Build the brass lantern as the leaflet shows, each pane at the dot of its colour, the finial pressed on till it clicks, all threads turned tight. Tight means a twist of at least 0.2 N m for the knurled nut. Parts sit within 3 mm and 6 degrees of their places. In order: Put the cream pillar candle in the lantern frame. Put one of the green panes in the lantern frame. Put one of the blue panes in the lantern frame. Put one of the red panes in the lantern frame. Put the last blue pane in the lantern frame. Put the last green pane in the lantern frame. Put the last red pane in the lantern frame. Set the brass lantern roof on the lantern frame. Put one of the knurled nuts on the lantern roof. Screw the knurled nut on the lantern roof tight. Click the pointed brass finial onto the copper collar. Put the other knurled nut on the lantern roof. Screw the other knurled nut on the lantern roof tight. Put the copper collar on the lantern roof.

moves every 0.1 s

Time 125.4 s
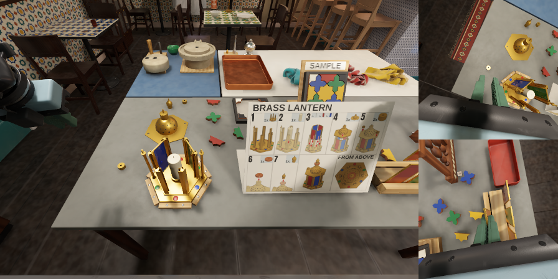C548 R672593331541591502506500400003e634538255 L417572327494591542599500515016e361540258 E500547

R499437501500487500500
R496438499500485500500
R489439499500483500500
R472453494500480500500
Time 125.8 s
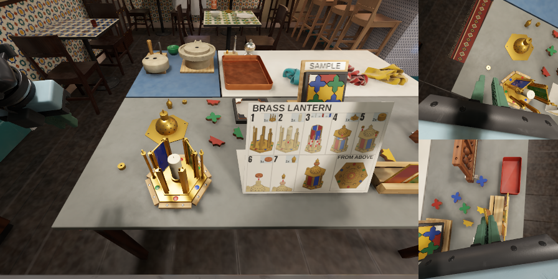C548 R668566331539591513531500405003e635531250 L417573327494591542599500515016e360540258 E500547

R453470489500477500500
R443486486500476500500
R438496485499476500500
R436501485499477501500e505504485
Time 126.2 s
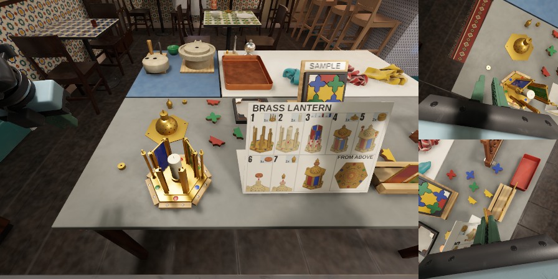C548 R643560325533591526563499422003e639532240 L417573327494591542599500515016e360540258 E500547

R435501484499477501500e504502487
R435502484500477501500e502500492
R435502484500477501500
R434502485499476501500
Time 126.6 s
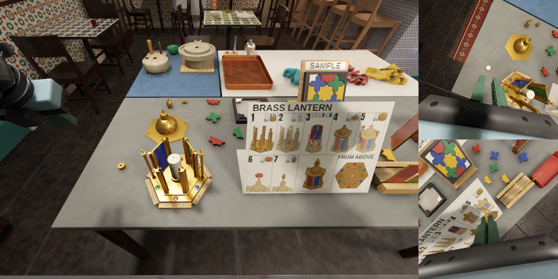C548 R615560319522591536586500449003e641532235 L417572327494591542599500515016e361540258 E500547

R434502487499476501500
R432501488500475501500
R432502488499475501500e492486516
R432502490499475501500e489483521
